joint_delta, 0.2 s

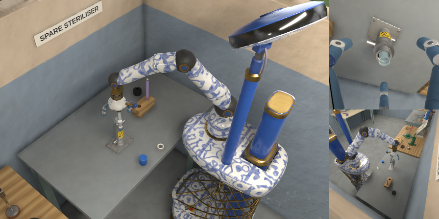R joints -37 34 -5 89 3 56 -50, 491 285 211, 2 1 -100, 16 99 1, 124, tips 0 -69 147, 61 35 147, -62 35 147. Torso joints 565. Base. Camera -307 1059 1462, 38 -56 -73, -80 -59 4

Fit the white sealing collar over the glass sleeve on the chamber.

R494409502625492410494485t500504499i491495499m509495499 B500500500
